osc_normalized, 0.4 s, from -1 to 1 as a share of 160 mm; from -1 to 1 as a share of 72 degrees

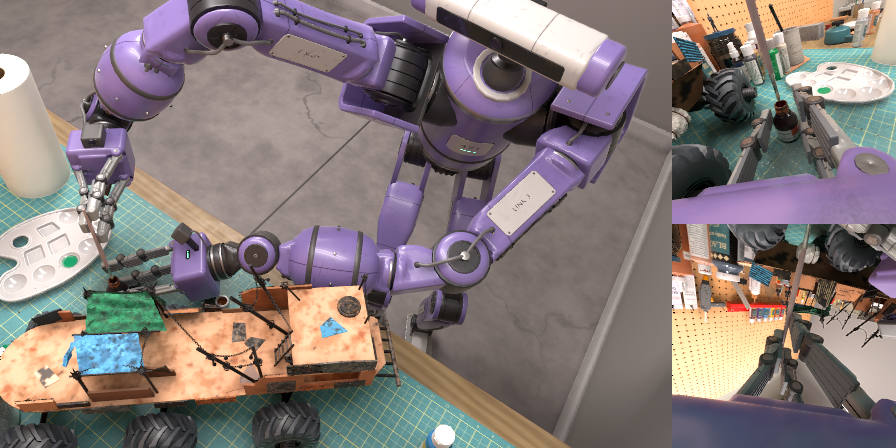R 543 -569 211, 93 37 1, -38 93 2, 4. L 553 -553 48, 36 -89 -27, -93 -37 0, 35. Camera 976 -154 875, -63 -7 -78, -23 97 9

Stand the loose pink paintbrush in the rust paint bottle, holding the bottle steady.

[0.000, 0.006, -0.154, 0.000, 0.000, 0.000, 1.00, 0.000, 0.000, 0.000, 0.000, 0.000, 0.000, 0.52]
